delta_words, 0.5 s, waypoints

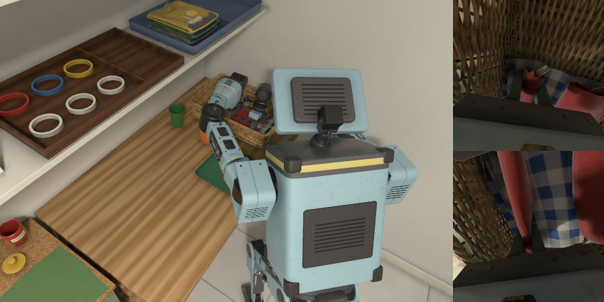R 200 1032 1073, -13 97 -21, 51 25 82, 13. L 89 1033 1146, -12 97 -21, 50 24 83, 23. Base. Camera 1867, 5 74 67, 100 -7 0

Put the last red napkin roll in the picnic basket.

R down 1 near 1 tipaway 0 open 34 L left 1 down 1 away 1 tipaway 0 close 1 B500500500
